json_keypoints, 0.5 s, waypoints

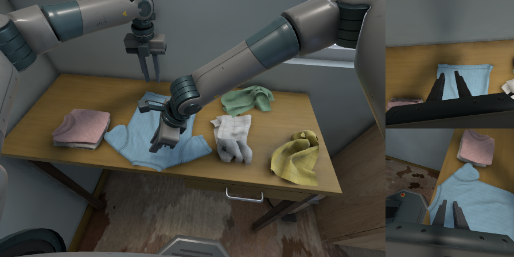R 439 175 888, -1 45 -89, 99 12 5, 20. L 707 239 941, 0 1 -100, 9 -100 -1, 32. Base. Head 7 53. Camera 130 11 1413, 60 7 -80, 12 -99 0
{"right": {"points": [439.7, 121.6, 995.7, 419.1, 173.0, 887.3, 458.8, 177.7, 889.4]}, "left": {"points": [707.3, 238.1, 1061.5, 709.5, 213.0, 941.4, 705.1, 264.4, 941.6]}, "base": [0.0, 0.0, 0.000], "head": [0.122, 0.920]}

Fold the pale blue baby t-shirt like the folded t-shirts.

{"right": {"points": [457.9, 96.1, 1024.2, 435.5, 120.3, 906.8, 467.6, 148.0, 914.3]}, "left": {"points": [700.2, 180.7, 1058.2, 700.7, 155.5, 938.1, 698.9, 207.0, 938.3]}, "base": [0.0, -0.3, 0.000], "head": [0.120, 0.919]}
